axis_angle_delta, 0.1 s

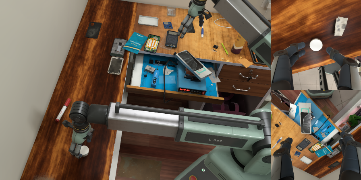R 627 -94 276, 0 0 -100, 0 100 0, 126, tips 0 -75 146, 12 74 147, -12 74 147. L 503 614 57, 0 0 -100, 36 -93 0, 57, tips 0 38 145, 12 -36 146, -12 -37 146. Camera -1 872 1086, 45 -46 -76, -63 -77 9

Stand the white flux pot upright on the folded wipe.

right position: 0.0 0.0 0.0; rotation: 0.52 0.79 -0.33 0.1
left position: 0.1 0.0 -2.3; rotation: -0.47 0.52 0.71 0.3; gripper: 4.9; thumb: 0.0 -0.4 0.0; index: 0.0 0.3 0.0; middle: 0.0 0.2 0.0
